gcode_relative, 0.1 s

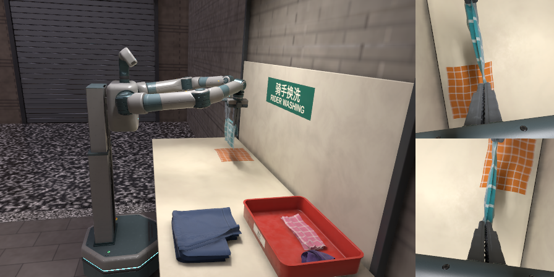R 757 -150 321, 0 12 -99, 100 -1 -1, 3. L 759 42 320, 0 -12 -99, -100 1 0, 3. Base. Camera 178 -1933 775, 21 93 -29, 98 -21 4

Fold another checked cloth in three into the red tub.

T1 G91 G1 X0.0 Y0.0 Z0.0 A0.0 B0.0 C0.0 S1.6
T2 G91 G1 X0.0 Y0.0 Z0.0 A0.0 B0.0 C0.0 S4.0
M100 (base) 0.1 -31.5 0.0
